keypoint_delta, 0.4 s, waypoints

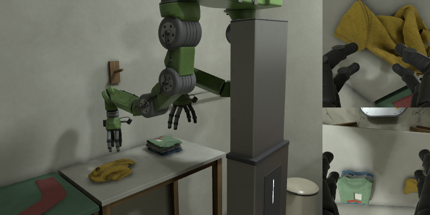R 89 362 1405, 0 100 0, -70 0 -72, 126, tips 18 -74 147, 18 74 147, -18 74 147, -18 -74 147. L -244 464 1400, 1 100 -1, 0 -1 -100, 56, tips 19 36 147, 18 -36 147, -18 -36 146, -18 36 147. Base. Camera 579, -1 20 98, 100 4 0

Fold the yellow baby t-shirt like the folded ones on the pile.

R500500500 L520513540462500504534500496t500500500i500500500m500500500r500501500
